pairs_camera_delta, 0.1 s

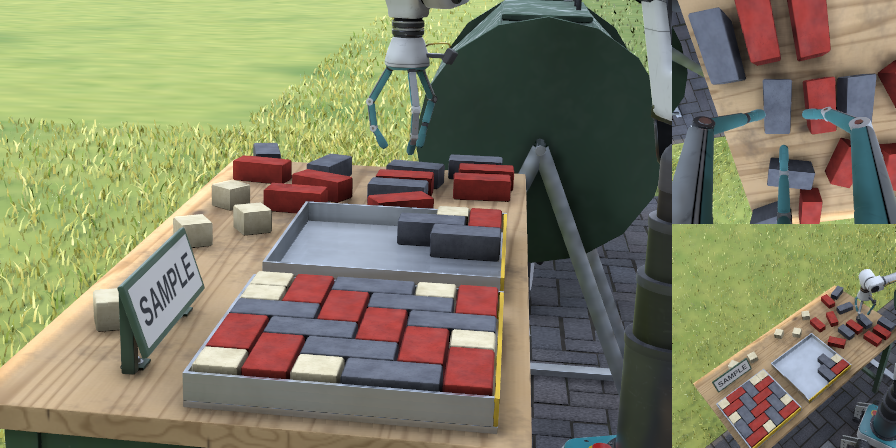R 130 -151 2119, -1 96 27, -75 17 -64, 66, tips 0 -39 200, 34 19 199, -34 20 199. Base. Camera 518, 2 -96 -28

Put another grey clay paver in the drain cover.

position x=-1 y=+6 z=+16 rotation rx=+0.4 ry=+0.3 rz=+0.3 grip=+1 thumb thumb_x=+0 thumb_y=+0 thumb_z=+0 index index_x=+0 index_y=+0 index_z=+0 middle middle_x=+0 middle_y=+0 middle_z=+0 | base forward=+0 left=+0 turn_left=+0.0
